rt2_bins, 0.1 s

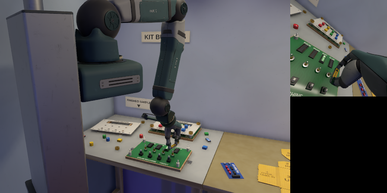R 423 95 77, 0 0 -100, 98 22 0, 20, tips 15 21 124, 15 68 125, 7 45 62. Base. Camera -223 -601 550, 56 79 -26, 81 -58 -1

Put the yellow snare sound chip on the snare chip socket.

0 129 146 127 128 128 141 241 128 128 128 128 128 128 128 128 128 128 128 128
